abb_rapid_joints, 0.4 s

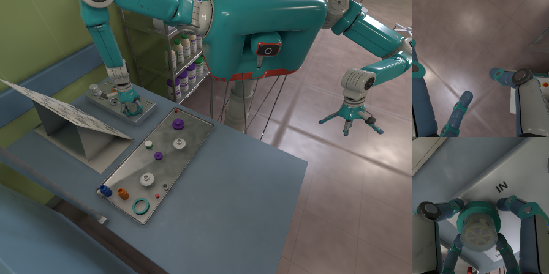R joints -49 133 -43 126 102 12 -140, 67 -567 910, 1 1 -100, -81 59 0, 60, tips 0 -37 124, 37 0 124, 0 37 123, -37 0 123. L joints 57 56 -63 123 -125 103 25, 418 273 993, 27 28 -92, 66 -75 -4, 36, tips 0 25 124, 96 0 108, 0 -24 123, -96 0 108. Torso joints 539. Base. Camera 762 -400 1578, -57 16 -81, 22 98 3
T_ROB_R: MoveAbsJ [-49.3,133.3,-42.9,125.9,102.0,11.6,-139.8], vmax, fine, tool0;
T_ROB_R: g_MoveTo 60.1;
T_ROB_R: Set_thumb [0.0,-36.7,123.5];
T_ROB_R: Set_index [37.0,0.0,123.6];
T_ROB_R: Set_middle [0.0,36.9,123.0];
T_ROB_R: Set_ring [-36.9,0.0,123.2];
T_ROB_L: MoveAbsJ [57.2,55.9,-62.6,123.2,-124.8,102.8,24.5], vmax, fine, tool0;
T_ROB_L: g_MoveTo 35.6;
T_ROB_L: Set_thumb [0.0,24.9,123.6];
T_ROB_L: Set_index [96.5,0.0,108.3];
T_ROB_L: Set_middle [0.0,-24.1,123.4];
T_ROB_L: Set_ring [-96.3,0.0,108.4];
Set_torso [539.4];
Set_base [0.0,0.0,0.0];

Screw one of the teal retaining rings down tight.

T_ROB_R: MoveAbsJ [-52.7,134.8,-40.9,125.7,101.3,13.5,-159.6], vmax, fine, tool0;
T_ROB_R: g_MoveTo 37.9;
T_ROB_R: Set_thumb [0.0,-33.5,123.6];
T_ROB_R: Set_index [27.8,0.0,123.6];
T_ROB_R: Set_middle [0.0,29.0,123.0];
T_ROB_R: Set_ring [-35.1,0.0,122.8];
T_ROB_L: MoveAbsJ [57.2,56.0,-62.6,123.3,-124.7,102.9,24.6], vmax, fine, tool0;
T_ROB_L: g_MoveTo 36.2;
T_ROB_L: Set_index [96.0,0.0,108.6];
T_ROB_L: Set_middle [0.0,-24.9,123.5];
